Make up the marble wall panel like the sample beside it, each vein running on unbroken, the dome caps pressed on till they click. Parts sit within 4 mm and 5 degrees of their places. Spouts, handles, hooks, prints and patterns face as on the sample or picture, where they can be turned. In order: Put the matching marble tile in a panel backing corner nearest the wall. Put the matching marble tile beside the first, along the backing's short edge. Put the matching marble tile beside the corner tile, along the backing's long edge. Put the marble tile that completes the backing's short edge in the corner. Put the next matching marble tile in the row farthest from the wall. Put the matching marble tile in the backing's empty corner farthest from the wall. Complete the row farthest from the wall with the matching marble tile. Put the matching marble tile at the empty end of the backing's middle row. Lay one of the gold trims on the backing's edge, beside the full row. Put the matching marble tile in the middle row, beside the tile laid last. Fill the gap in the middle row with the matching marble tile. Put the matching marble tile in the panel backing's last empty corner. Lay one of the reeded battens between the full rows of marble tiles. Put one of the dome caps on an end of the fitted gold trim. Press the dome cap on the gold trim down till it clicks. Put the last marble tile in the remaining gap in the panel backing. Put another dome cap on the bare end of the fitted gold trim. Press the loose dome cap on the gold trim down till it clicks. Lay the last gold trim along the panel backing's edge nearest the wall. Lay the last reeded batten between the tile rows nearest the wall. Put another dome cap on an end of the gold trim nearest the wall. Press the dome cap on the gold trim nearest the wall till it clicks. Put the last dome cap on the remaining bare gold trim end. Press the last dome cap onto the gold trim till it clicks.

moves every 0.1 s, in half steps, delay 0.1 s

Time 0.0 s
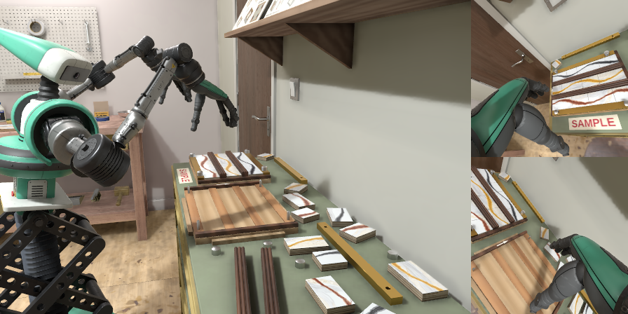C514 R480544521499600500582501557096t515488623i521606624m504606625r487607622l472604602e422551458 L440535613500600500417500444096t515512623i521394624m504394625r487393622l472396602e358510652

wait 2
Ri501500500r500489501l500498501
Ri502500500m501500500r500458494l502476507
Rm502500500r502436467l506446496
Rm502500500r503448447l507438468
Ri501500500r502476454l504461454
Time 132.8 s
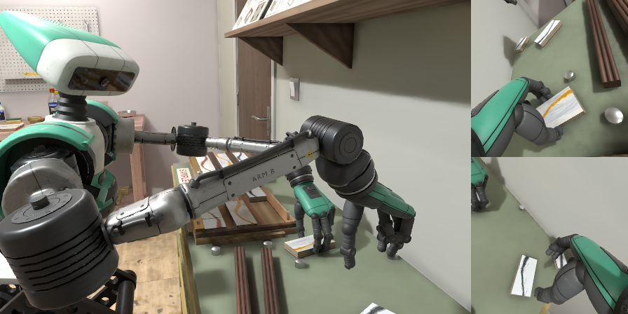C514 R548571385499600500587501549064t515507624i524586625m506586626r490540566l478539560e452543341 L540604459501600500456501590051t515485624i524419625m506419625r490460565l479461559e465556531

L498454501t501482497i499511499m500510498r500500497
L494428506500496500500t501485498i500509499m499509499l500500498e500460515
L487418519502490499500t501487498i500508499m499508499r500500497l500500498
L473430540502478499500t501488498i500507499m500506499l500500498
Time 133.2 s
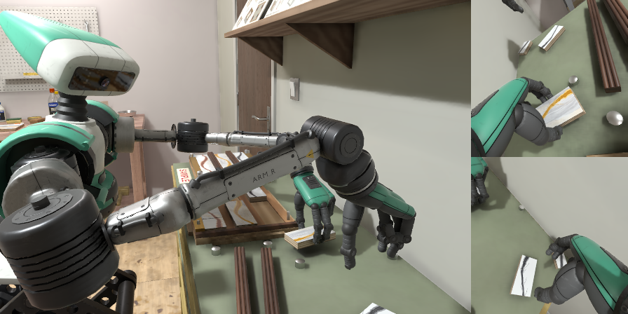C514 R548571385499600500587501549064t515507624i524586625m506586626r490540566l478539560e452543341 L540596459501600499455501590050t515485624i524420625m507420625r490459561l479460555e465552532

L460452559500468500500t501490499i499506500m500505499r500500497l500499498
L453476571500462500500t501490499i499505500l500499498
L450490574500462500500t501491499m500504499r500499498l500499498
L450500574500462500500e448482581
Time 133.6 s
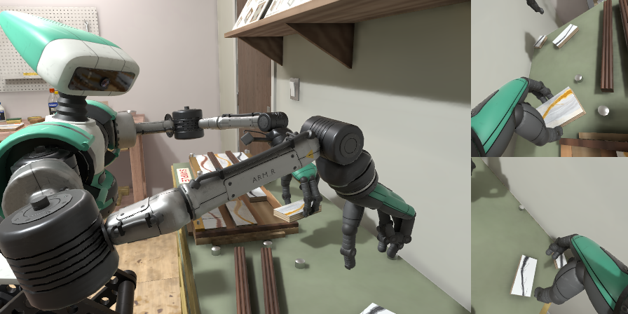C514 R548571385499600500587501549064t515507624i524586625m506586626r490540566l478539560e452543341 L532585470502600500438501579051t515486624i524420626m506420625r490460558l479459553e459545548

L451500572502462499500i500505499r499499499l500499499
L451500572502460499500t500491499r499499499
L449500572502460499500
L450500574501460502500
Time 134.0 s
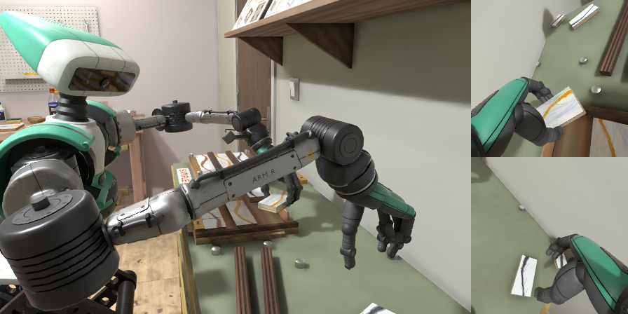C514 R548571385499600500587501549064t515507624i524586625m506586626r490540566l478539560e452543341 L522586485502600501419501559051t515486624i524420625m507420625r490459557l478458551e448543563

L452498574501462502500t500490499r500499499
L452498574503462501500
L452498574503460501500e442492537
L451500572503460501500e440492536
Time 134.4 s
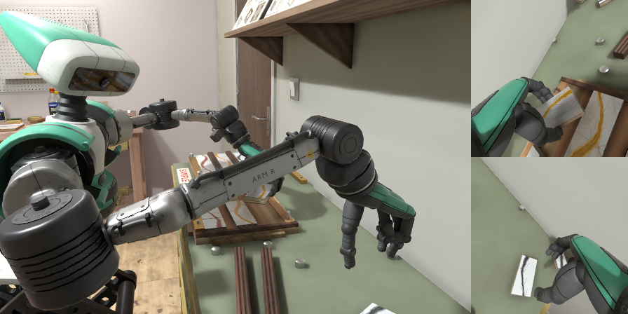C514 R548571385499600500587501549064t515507624i524586625m506586626r490540566l478539560e452543341 L512586500502600502406501534051t515486624i524420625m507420625r490458556l478458551e435542574

L449500572503460501500e441498531
L450500574503460501500e441502527
L452498574503462501500e439502525
L453502571503464501500e439500521
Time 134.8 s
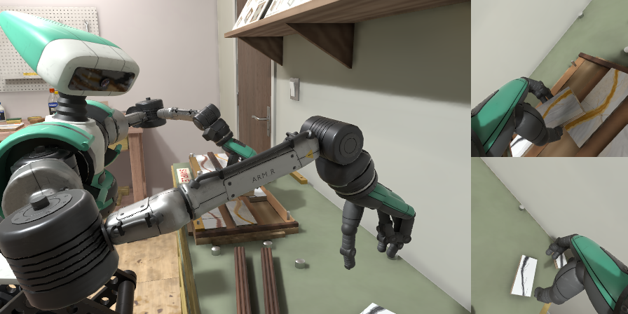C514 R548571385499600500587501549064t515507624i524586625m506586626r490540566l478539560e452543341 L501586515501600504400501505051t515486624i524420625m507420625r490457556l478458551e422542581

L458508566503466501500
L469520547501476502500
L482534529501486502500
L493526513
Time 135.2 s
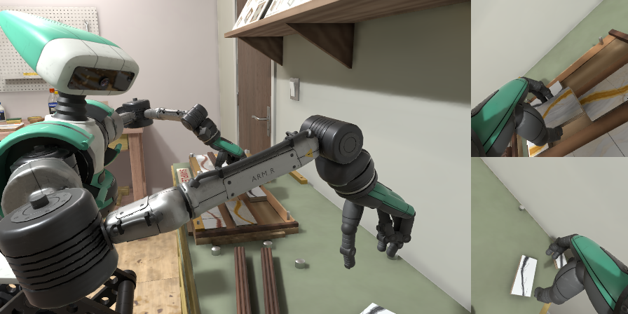C514 R548571385499600500587500549064t515507624i524586625m506586626r490540566l478539560e452543341 L492588528500600505402501482051t515486624i524420625m507420625r490457556l478458551e411543585

hold
hold
hold
L499508498503500501500t502490499
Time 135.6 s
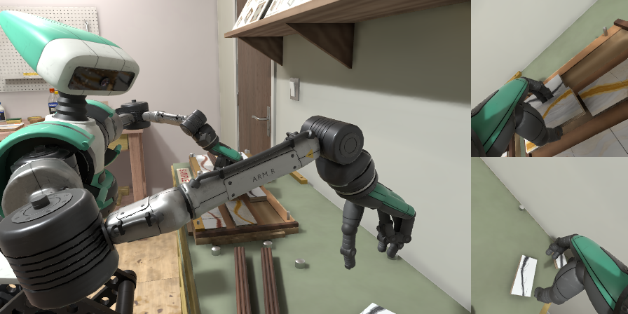C514 R548571385499600500587501549064t515507624i524586625m506586626r490540566l478539560e452543341 L492591530499600505402500480051t515486624i524420625m507420625r490457556l478458551e409544585

L497520497503498503500
L497524497
L499518498
L501510496
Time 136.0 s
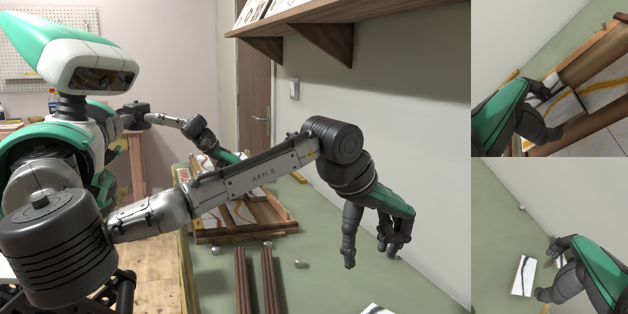C514 R548571385499600500587501549064t515507624i524586625m506586626r490540566l478539560e452543341 L491595529498600506402499479051t516486624i524420625m507420625r490457556l478458551e411545585

L500504494499500498500
L497506497497500490500
L494512502493502485500
L495514504494502487500
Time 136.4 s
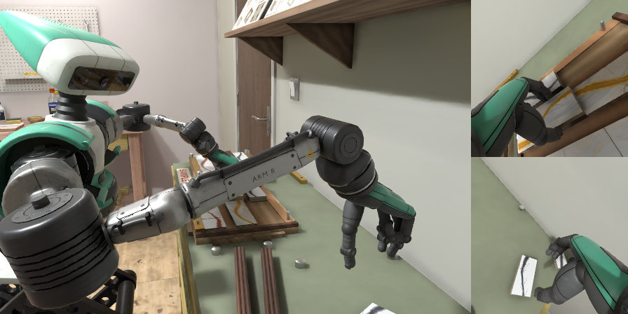C514 R548571385499600500587501549064t515507624i524586625m506586626r490540566l478539560e452543341 L491597529502600505402503479051t515486624i524420625m507419625r490457556l478458551e410545585

L496514501498500492500
L496510499
L494506500501500504500t500492499i500504500m500503500
L496504501499500511500t500497500i500501500m500501500
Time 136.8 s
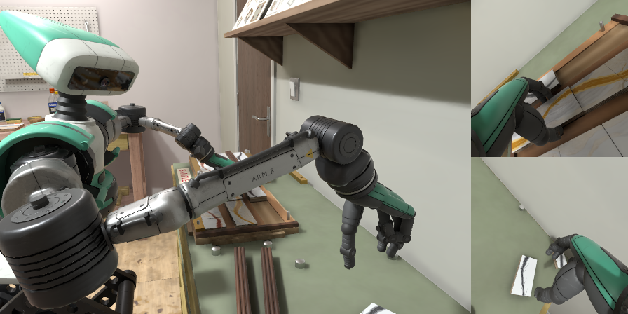C514 R548571385499600500587501549064t515507624i524586625m506586626r490540566l478539560e452543341 L490599529507600503402507480051t516486624i524420625m507420625r490457556l478458551e406547586

L501504502498500513500t500501500i500499500m500499500
L502502499497500509500t500502500i500499500
Lt500503500i500499500m500499500
Lt500503500i500498500m500498500
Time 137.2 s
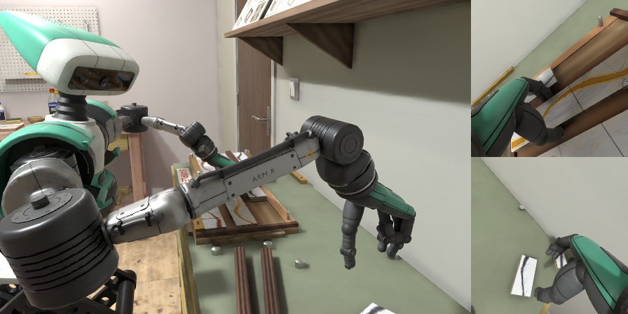C514 R548571385499600500587501549064t515507624i524586625m506586626r490540566l478539560e452543341 L490600529499600501402500480054t515487624i524418625m507418625r490457556l478458551e408547585

L498500501t500504500i500496500m500496500
hold
Lt500503500i500499500m500499500r500502503l500500502
R502500499500502500500 L500496500
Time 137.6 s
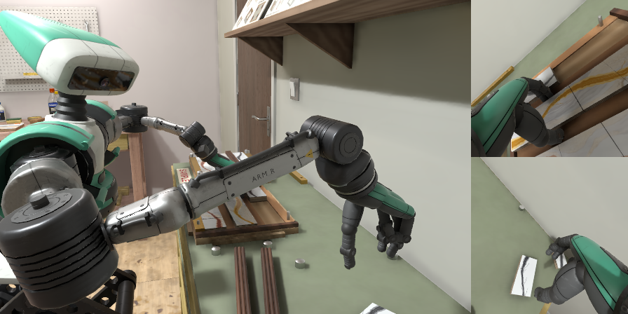C514 R548571385499600500587501549064t515507624i524586625m506586626r490540566l478539560e452543341 L490600529499600501402500480061t515491624i524414625m507414625r490458556l478458551e407547585

R518508498500510500500 L500482500t500501500
R538516494503522501500 L501462502r500500502l500500501
R562526491504536501500 L505442515500502500500r500501503l501502504
R580534488504548501500 L510432531500506500500r500502503
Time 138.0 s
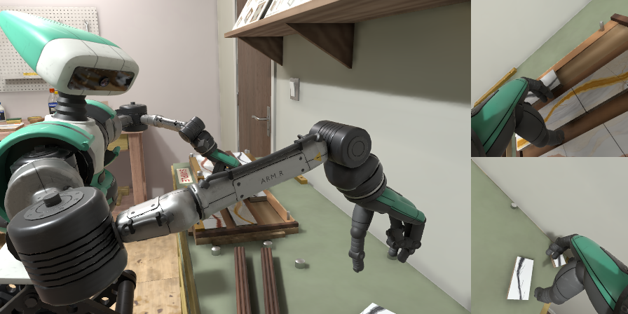C514 R553573384499600501592501539064t515507624i524586625m506586626r490540566l478539560e454543342 L490595529499600501402500480062t515492624i524415625m507415625r490459560l478458553e407546586

R592540486504554501500 L516440558498510501500r500502503l500501503
R596542487506558500500 L522456579498512501500r500500502l500500502
R598542486506560498500e565498559 L525466593498514501500r500500502l500500502
R598544484506560498500 L525470595500516500500t500501500i500499500m500499500
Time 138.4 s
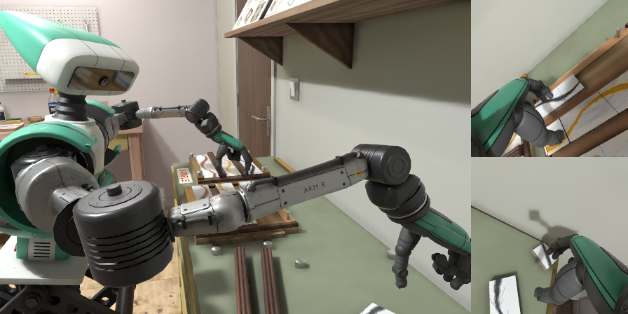C514 R572582381499600506600501501064t515507624i524586625m506586626r490540566l478539560e466543350 L494584542499600501401499487062t515492624i524415625m507415625r490461563l478460557e401544586

R589546485503554497500 L529470592500516500500r500500502
R576550489503546497500 L529470587502518499500r500499501
R550548493501530497500 L530470589502518499500r500499501l501501501
R524542495499516498500 L527472592500516500500i500499500m499499500r500499501
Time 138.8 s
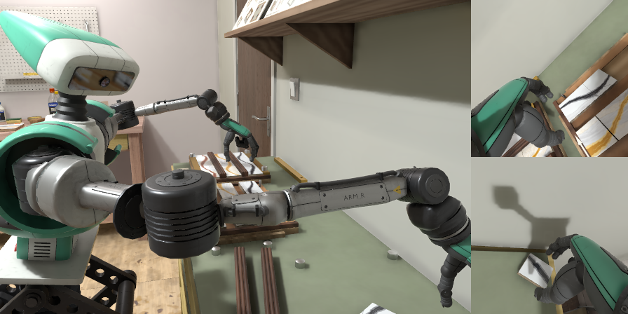C514 R590592379502600509594501466064t515507624i524586625m506586626r490540566l478539560e480545366 L500578561499600501400499499063t515492624i524414625m507414625r490461565l478460559e397544587

R507526496 L524472589500514500500e513490500
L521474579500512500500e518488498
L517478562499510498500
L512488545500508500500
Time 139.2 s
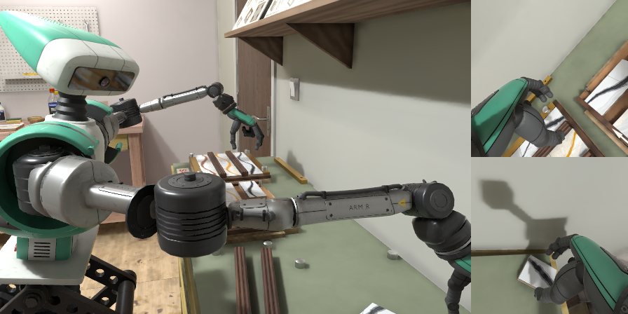C514 R591596378503600508593500463064t515507624i524586625m506586626r490540566l478539560e482547370 L506572579499600501400499509064t515492624i524413625m506413625r490460566l479461560e401542586

L507492523
L502496508
hold
hold
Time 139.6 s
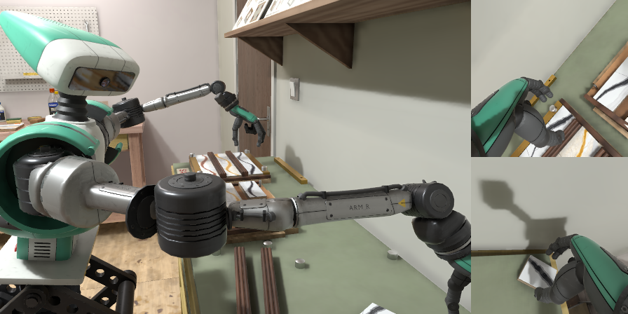C514 R591596378503600508593500463064t515507624i524586625m506586626r490540566l478539560e482547370 L507571584499600501401499511064t515492624i524413625m506413625r490460566l479461560e403542586

R499516503502500499500
R499532503t500502500i500498500m500498500
R500540500t500505500l501500499
R500534500t500502500m500498500l501500500
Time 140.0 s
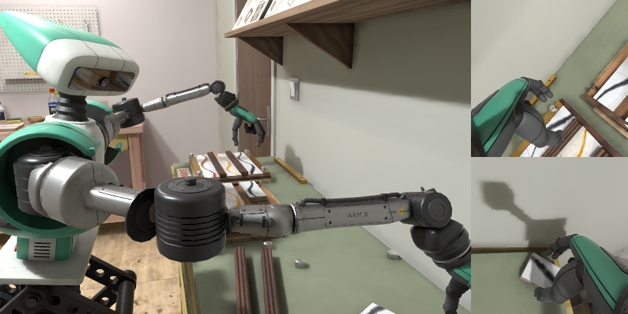C514 R591600379503600509593500463062t515508624i524585625m506586626r490540566l478539560e482548370 L507571583499600501401499511064t515492624i524413625m506413625r490460566l479461560e403542586

R500524500t500505500i500495500m500495500
R500510500t500504500m500495500
Rt500504500i500495500m500495500
Rt500507500m500497499l500500499
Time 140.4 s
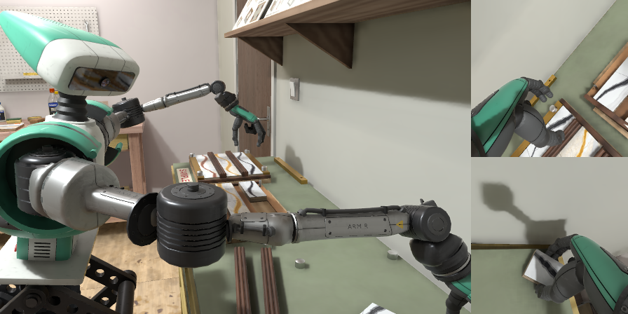C514 R591605379504600509593500463053t515513624i524581625m506581626r490540566l479539560e482551371 L507571583499600501401499511064t515492624i524413625m506413625r490460566l479461560e403542586

Rt501515498i499493499m500494498r500500497l500500498
R498496501t501523496i499490498m500491497l501500497
R498478501t501520497i499491499m500491498r500500497
R495456504500502500500t501518497i499490499m500490498r500500497l501501497
R479448521500512500500t501515498i499492500m500492499e490470480
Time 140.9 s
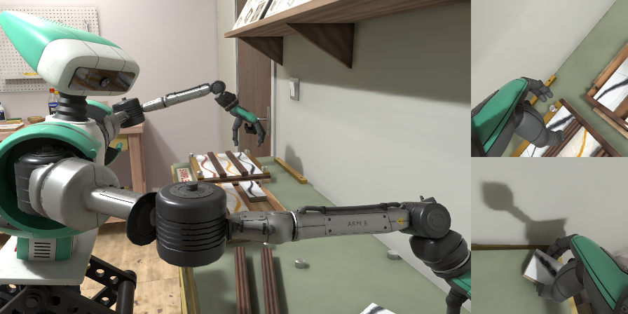C514 R591602379503600509593500462050t515515624i524580625m506580625r490540563l479539557e482550370 L507571583499600501401499511064t515492624i524413625m506413625r490460566l479461560e403542586

R459454542500524500500t501513498i500493499m500493499r500500497l500500498e482468470
R444472557500534500500t500511499i500494500m500494500r500500497l500500498e483476474
R438490563500540500500t500510499m500495499l500500498
R437498568501540502500t500509499i499495500r500501497l500501498
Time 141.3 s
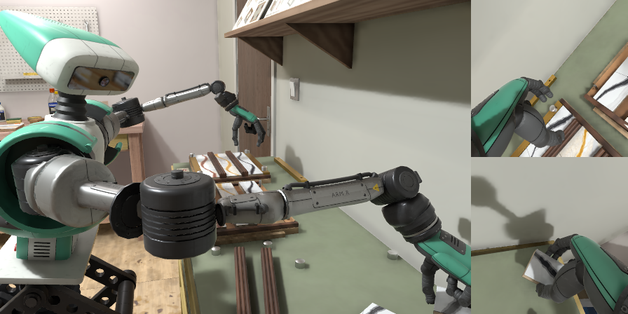C514 R583595388506599508584500446051t515514624i524580625m506580625r490540559l479539554e479545365 L507571583499600501401499511064t515492624i524413625m506413625r490460566l479461560e403541586

R437500568501540502500t500508499l500501498
R436500570501540502500i499496499m500496499
R436500570501540502500r500502499l500501499
R435500568501540502500e517492528
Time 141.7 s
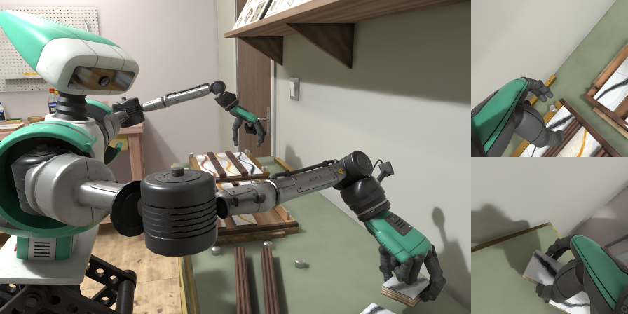C514 R569595401508599506565500424051t515514624i523580625m506580625r490541557l479541552e479544365 L507571583499600501401499511064t515492624i524413625m506413625r490460566l479461560e403541586

R435500568501542502500t501510499
R437500568501542502500i500495500m500495499r499501500
R437502568501540502500t501511499
R442514562501536502500l500501500
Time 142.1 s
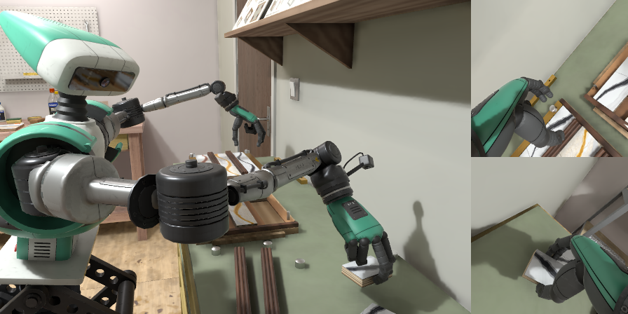C514 R556595415510599504540500409051t515514624i524580625m506580625r490543556l478541551e483543372 L507571583499600501401499511064t515492624i524413625m506413625r490460566l479461560e403542586

R450528553501532502500r500500499
R467542535499520503500e511516530
R484544517501510502500t501507500i500496500m500496500e508512518
R495534504t500503500i500499500m500499500r500500501
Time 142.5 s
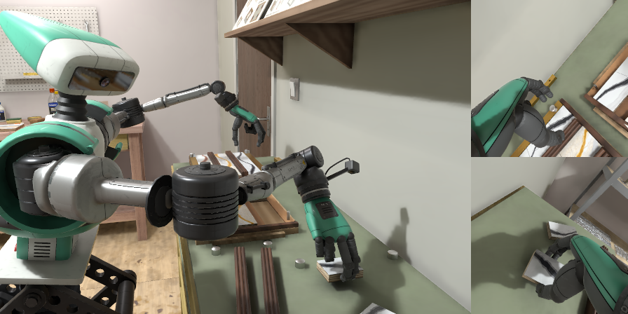C514 R548601424510599502523499403051t515514624i524580625m506580625r490543556l478542551e486546379 L507571584499600501401499511064t515492624i524413625m506413625r490460566l479461560e403542586

R498520501t500499500i500501500m500501500
R500506500t500499500i500502500
Rt500498500i500502500m500502500
Rt500498500i500503500m500503500
Rt500495500i500504500m500505500r500499501l500499501
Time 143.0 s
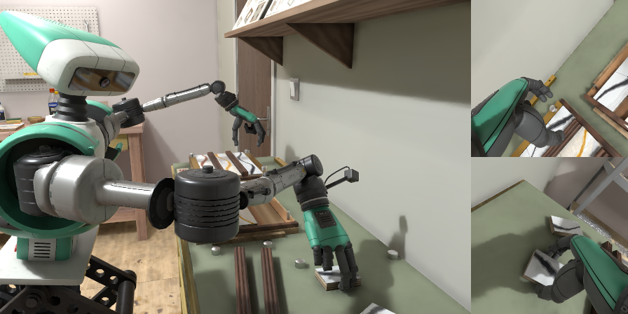C514 R547605424510599502522500402055t515512625i524582626m507581625r490543557l478542551e487548380 L507571583499600501401499511064t515492624i524413625m506413625r490460566l479461560e403542586

Rt500496500m500503500r500500503l501498503
Rr500498506l501498505
R500496500r500499504l500499504
R500476500500498500500r500500503l500500503
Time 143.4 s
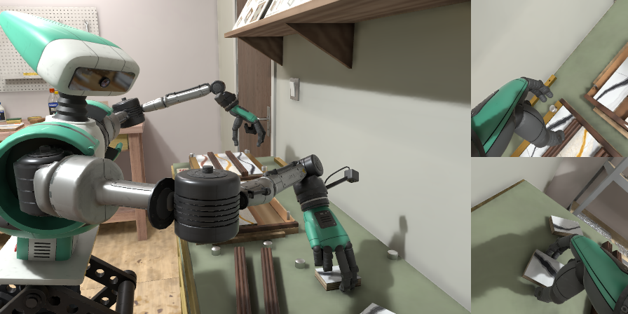C514 R547605424510599502522500402062t515508625i524585626m507585625r490542560l478540554e487548380 L507571583499600501401499511064t515492624i524413625m506413625r490460566l479461560e403542586

R500458500500492500500r500500502l500500502
R497458499499464503500r500500502
R497472499499434503500m500501500r500500502l500500502
R497486497499414503500r500500502e466484431
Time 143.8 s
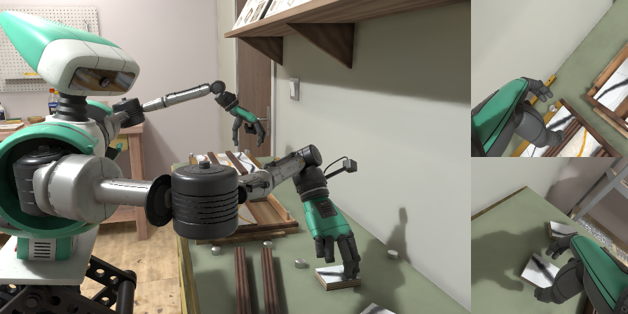C514 R547598424509600503532500405063t515508625i524585626m507585625r490541564l478540557e486545377 L507571584499600501401499511064t515492624i524413625m506413625r490460566l479461560e403542586

R497494497499408503500l501500501e458488427
R496498499499406503500r500499501
R496498499499406503500i500501500l501499501
R496500499498406501500
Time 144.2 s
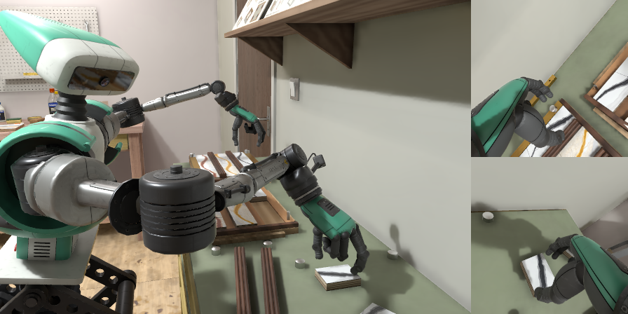C514 R547597424503600506582501443063t515508625i524585626m507586625r490541565l479540559e478543363 L507571583499600501401499511064t515492624i524413625m506413625r490460566l479461560e403541586

R497498499498406501500
R497498499498406501500e460500458
R497498499498406501500
R497498499499408498500
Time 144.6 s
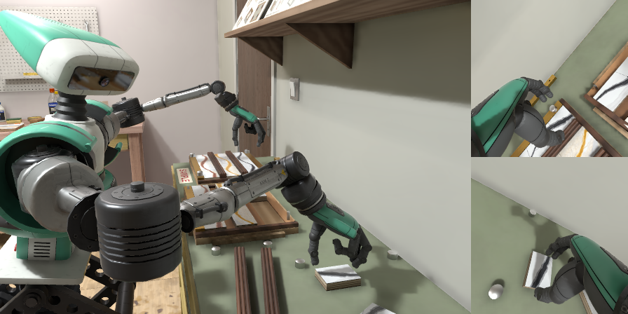C514 R545597424498600504600502508064t515508625i524586626m507586625r490540566l479539560e469544352 L507571583499600501401499511064t515492624i524413625m506413625r490460566l479461560e403541586

R496498499499408498500t500499500m500501500
R497498499499406498500
R497500499499406498500
R498498501499406498500e527506525
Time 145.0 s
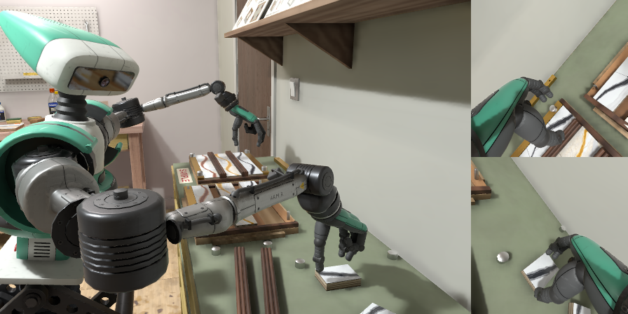C514 R544596424497600501574502568064t515507625i524586626m507587625r490540566l479539560e466545350 L507571583499600501401499511064t515492624i524413625m506413625r490460566l479461560e403541586

R496498501499406498500
R496496501499408498500
R494500500501414497500i500501500
R496498499501432497500
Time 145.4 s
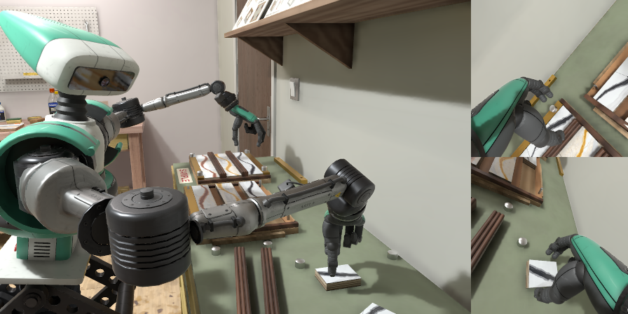C514 R544596424498600499516502599065t515507625i524586626m507587625r490540566l479539560e473547357 L507571583499600501401499511064t515492624i524413625m506413625r490460566l479461560e403541586

R497500499499452498500
R500498500500474500500
R500500500500490500500
hold
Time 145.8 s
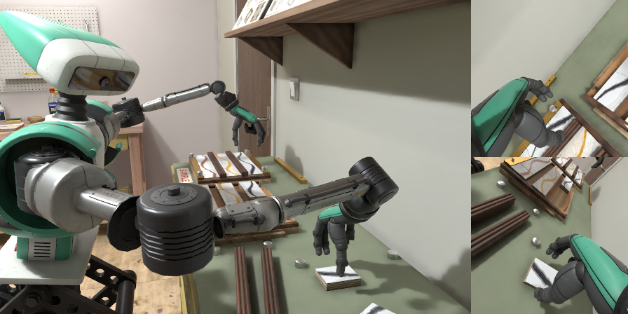C514 R544596424499600499479500598065t515507625i524587626m507587625r490540566l479539560e478549364 L507571583499600501401499511064t515492624i524413625m506413625r490460566l479461560e403541586

hold
R498516501
R498532501t500502500i500498500m500497500e499504498
R499538498t500503500m500498500
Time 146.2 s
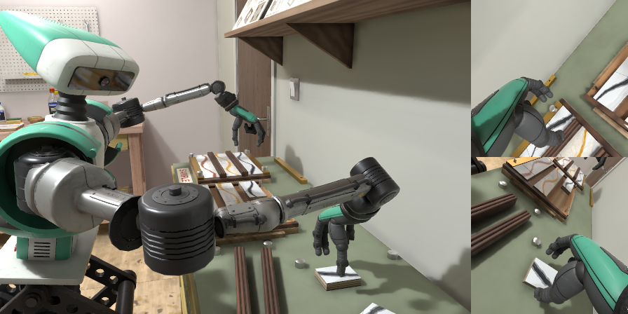C514 R544597424499600499478500598065t515507625i524587626m507587625r490540566l479539560e478549364 L507571583499600501401499511064t515492624i524413625m506413625r490460566l479461560e403541586

R499532498t500510500i499495500m500495500r500500498l500500498
R500522500t500503500i500496500r500499500l500500499
R500510500t500504500i500495500m500495500r500500501l500500501
R500502500t500499500i500499500m500499500l500500501
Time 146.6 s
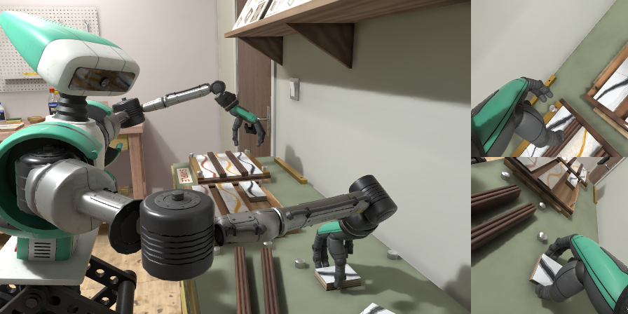C514 R543604424499600499478501598055t515513625i524583626m507583625r490540565l479539559e478551364 L507571583499600501401499511064t515492624i524413625m506413625r490460566l479461560e403542586

Rt500509499i499496500m500496499r500500499l500500499
Rt501518497i499493499m500493498r500500497l501500497
R498496501t501523496i499489499m499489498
R498478501t501519497i499490499m499490498r500500497l501501497
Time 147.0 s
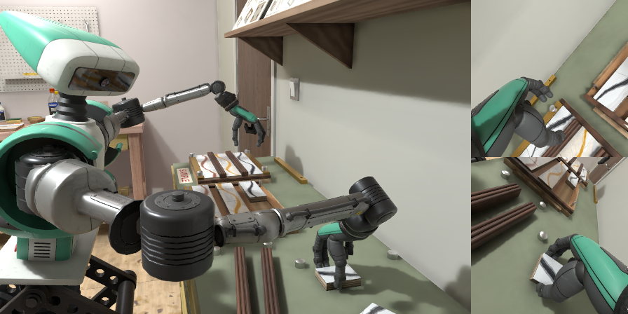C514 R543604424499600499478500598050t515515624i523581625m507581625r490540564l479539558e478551364 L507571583499600501401499511064t515492624i524413625m506413625r490460566l479461560e403542586

R499454503i500489499m499489498r500500497
R497430511499506498500t501515498i500492499m500491499l500500498
R491418526501516497500t500513498i500493499m500493499r500500497l500500498
R479428555501536497500t500511499i500494500m500494499l500500498e482470476
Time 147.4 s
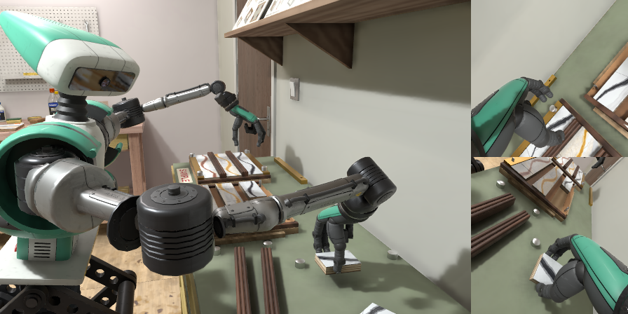C514 R543594425500600499481501598050t515515624i524580625m506580625r490540561l479540555e478549364 L507571583499600501401499511064t515492624i524413625m506413625r490460566l479461560e403542586

R471452580503554497500t500509499i500495500m500495499r500501497l500501498e479474473
R466476599503564495500t500508499i500496500l500501498e483478480
R464492606503568495500r500501498e494480494
R462500608502570493500t500508499m500496499r500501499l500501499e504476507
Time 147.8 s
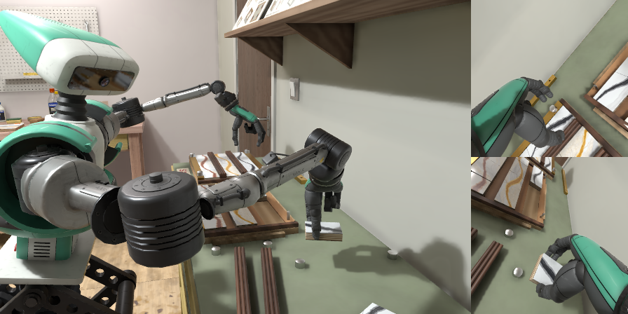C514 R537585442503600499520500598051t515514624i524580626m506580625r490541558l478541552e475543359 L507571583499600501401499511064t515492624i524413625m506413625r490460566l479461560e403541586

R462500608504568492500
R462498606502568493500r499502499
R464500606502568493500t501509499m500495499
R464500607500570492500
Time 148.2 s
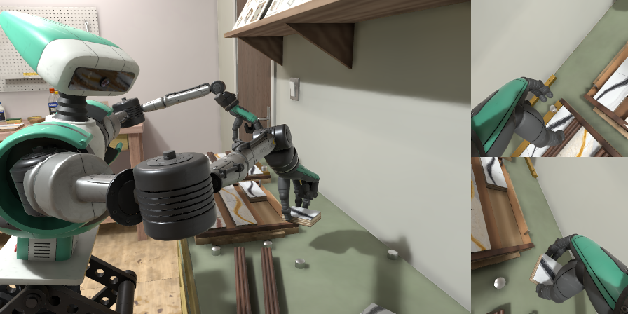C514 R530585464507600497564498577051t515514624i524580626m507580625r490542557l478541552e478538365 L507571583499600501401499511064t515492624i524413625m506413625r490460566l479461560e403542586

R465500609500570492500l500500499e549466629
R465500609498568492500e541470651
R467506602498566494500e527480659
R473520575499548496500
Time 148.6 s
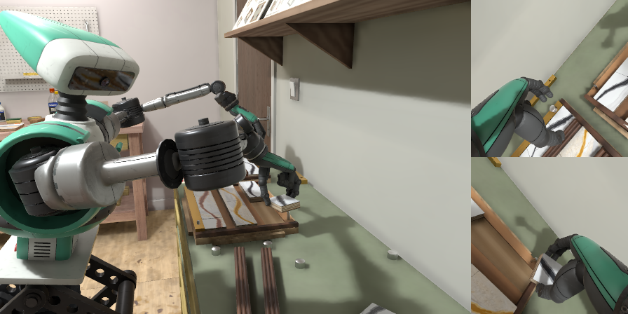C514 R523586486510599492592494539051t515514624i524580626m507580625r490543557l478541551e488532390 L507571583499600501401499511064t515492624i524413625m506413625r490460566l479461560e403541586

R483534541499526496500
R493528513
hold
hold
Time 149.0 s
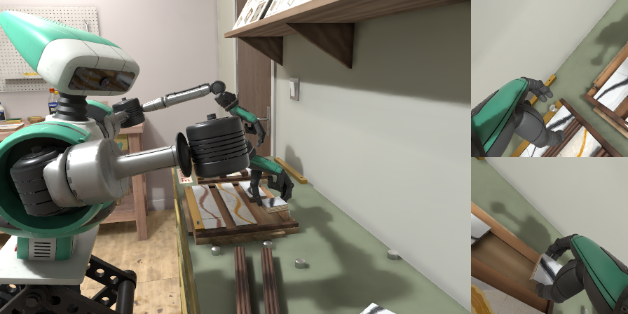C514 R520591493510599489597492522051t515514624i524580626m507580625r490543557l478541551e490533407 L507571583499600501401499511064t515492624i524413625m506413625r490460566l479461560e403542586

R500500500
hold
R499500498504500501500
R499500496509500501500
